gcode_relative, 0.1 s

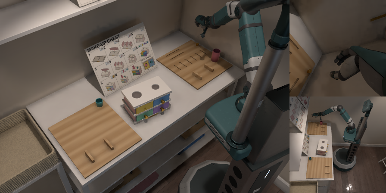R 746 -199 990, 33 -43 -84, 94 18 28, 31, tips 15 24 124, 24 70 125, 6 70 125. Base. Camera -485 799 1980, 62 -30 -73, -44 -90 0

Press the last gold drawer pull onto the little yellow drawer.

G91 G1 X9.2 Y-5.3 Z-18.0 A4.6 B1.5 C-3.0 S31.6
